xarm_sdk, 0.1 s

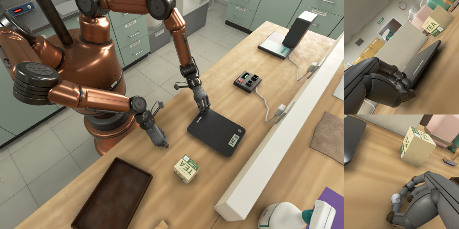R 611 22 -2, 17 35 -92, 89 -45 0, 10, tips 15 22 90, 15 54 92, 6 37 58, -9 34 52. L 633 245 23, 54 -24 -80, -73 33 -60, 11, tips 13 -25 105, 18 -47 105, 3 -50 105, -11 -45 102. Camera 858 -185 692, -39 39 -83, 72 69 -1
right.set_servo_cartesian([611.3, 21.6, -2.4, -180.0, -22.8, 63.4])
right.set_gripper_position(109)
right.move_thumb(15.4, 22.4, 90.5)
right.move_index(15.1, 54.0, 91.5)
right.move_middle(5.5, 36.8, 57.9)
right.move_ring(-8.5, 34.0, 51.8)
left.set_servo_cartesian([633.0, 245.1, 22.6, -143.4, 0.0, -114.0])
left.set_gripper_position(116)
left.move_thumb(13.0, -24.9, 104.6)
left.move_index(17.9, -47.3, 104.7)
left.move_middle(3.2, -49.7, 105.0)
left.move_ring(-10.8, -45.3, 102.2)

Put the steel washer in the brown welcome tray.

right.set_servo_cartesian([611.5, 21.7, -2.9, -179.8, -22.7, 63.2])
right.set_gripper_position(67)
right.move_thumb(14.4, 24.5, 89.2)
right.move_index(15.2, 49.7, 90.4)
right.move_middle(5.5, 36.7, 55.8)
right.move_ring(-8.5, 34.0, 51.0)
left.set_servo_cartesian([634.3, 244.9, 21.8, -143.5, 0.0, -114.0])
left.set_gripper_position(0)
left.move_thumb(12.1, -31.7, 103.0)
left.move_index(17.7, -45.2, 104.0)
left.move_middle(3.4, -48.4, 104.5)
left.move_ring(-10.5, -44.9, 102.4)
